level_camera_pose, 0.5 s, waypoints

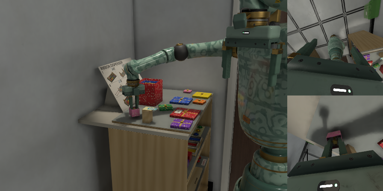R -62 430 1266, 0 100 0, 92 0 39, 20. L 251 134 604, -1 100 0, -60 0 80, 110. Base. Camera 502, -1 28 96, 100 3 0
R485607567500600500592500539020 L563534401499600500440500580110 B500500500

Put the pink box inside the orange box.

R487600573500600500589500545024 L563533401
